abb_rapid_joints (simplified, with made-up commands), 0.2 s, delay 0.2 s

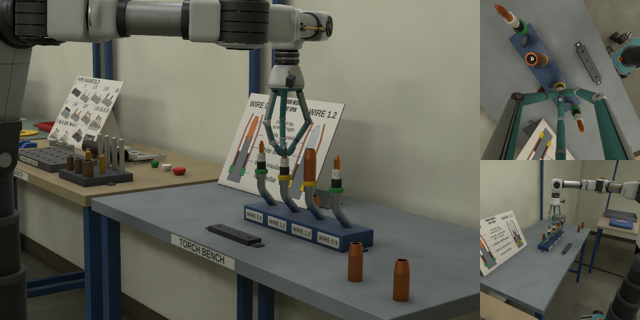R joints 88 59 -89 81 -91 89 94, 571 -354 192, 0 0 -100, -31 95 0, 6, tips 0 -9 198, 10 3 199, -6 6 199. Torso joints 433. Base. Camera -818 -1569 482, 70 69 -17, 70 -71 1
MoveAbsJ [87.9,58.6,-88.6,80.6,-91.4,88.9,93.8], v10, fine, tool0;
g_MoveTo 5.9;
Set_thumb [0.0,-9.4,198.0];
Set_index [10.0,2.9,198.7];
Set_middle [-5.9,5.8,198.8];
Set_torso [433.0];
Set_base [0.0,0.0,0.0];

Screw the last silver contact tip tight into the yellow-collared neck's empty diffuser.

MoveAbsJ [87.7,58.8,-88.2,80.7,-91.4,89.0,102.8], v10, fine, tool0;
g_MoveTo 14.8;
Set_thumb [0.0,7.5,191.7];
Set_index [-17.5,-5.7,186.7];
Set_middle [14.1,-12.3,187.8];
